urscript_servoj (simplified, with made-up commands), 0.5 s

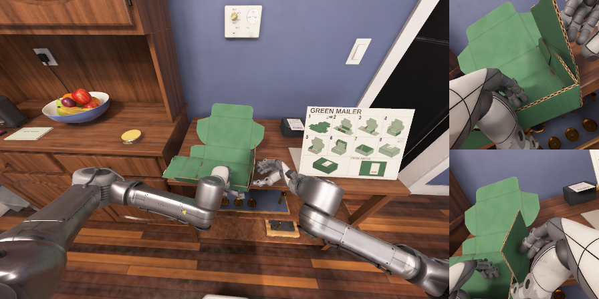R joints 22 50 -48 138 8 -58 113, 550 -89 899, 20 76 -62, 97 -25 0, 54, tips 13 16 134, 26 87 135, 7 85 135, -11 86 131. L joints 54 38 -86 126 3 -90 106, 563 25 811, 23 -13 -96, -97 -2 -23, 62, tips 12 -12 134, 25 -90 136, 6 -90 135, -11 -90 131. Torso joints 657. Base. Camera 159 6 1366, 75 5 -66, 7 -100 0
right: servoj([0.3817, 0.8693, -0.8290, 2.4072, 0.1335, -1.0149, 1.9744])
right: rq_move(122)
right: set_thumb([0.013, 0.016, 0.134])
right: set_index([0.026, 0.087, 0.135])
right: set_middle([0.007, 0.085, 0.135])
right: set_ring([-0.011, 0.086, 0.131])
left: servoj([0.9421, 0.6687, -1.4924, 2.2068, 0.0444, -1.5648, 1.8481])
left: rq_move(103)
left: set_thumb([0.012, -0.012, 0.134])
left: set_index([0.025, -0.090, 0.136])
left: set_middle([0.006, -0.090, 0.135])
left: set_ring([-0.011, -0.090, 0.131])
set_torso([0.657])
set_base([0.000, 0.000, 0.0000])

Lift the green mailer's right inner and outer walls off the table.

right: servoj([0.3383, 0.9317, -0.7851, 2.4101, 0.1698, -0.9488, 1.9624])
right: rq_move(124)
right: set_thumb([0.012, 0.016, 0.134])
right: set_index([0.025, 0.085, 0.135])
left: servoj([0.9354, 0.6707, -1.4869, 2.1773, 0.0949, -1.5122, 1.8402])
left: rq_move(90)
left: set_thumb([0.013, -0.012, 0.134])
left: set_middle([0.008, -0.101, 0.139])
set_torso([0.656])
set_base([0.000, 0.000, -0.0002])
